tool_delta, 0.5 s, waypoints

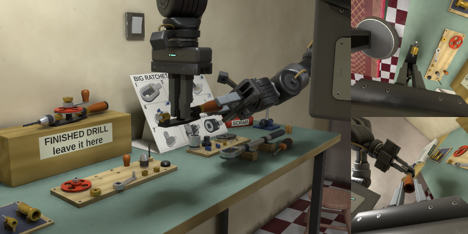R 87 139 787, -64 0 -77, -57 67 48, 24. L 10 133 697, -1 100 0, -77 -1 64, 13. Camera 1033, 0 20 98, 100 0 0

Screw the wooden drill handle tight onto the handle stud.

R500499500502501635490 L498500499500500500493
